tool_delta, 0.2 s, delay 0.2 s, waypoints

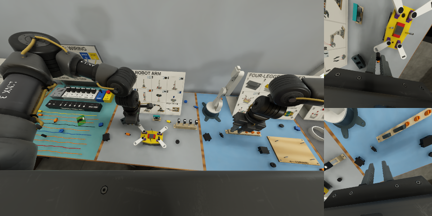R 393 535 233, 0 100 0, 95 0 -32, 23. L -139 542 284, 0 100 0, -5 0 -100, 12. Base. Head 0 55. Camera 1479, 0 82 57, 100 0 0

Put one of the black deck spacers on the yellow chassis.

R500500500 L579522500500500534488 B500500500
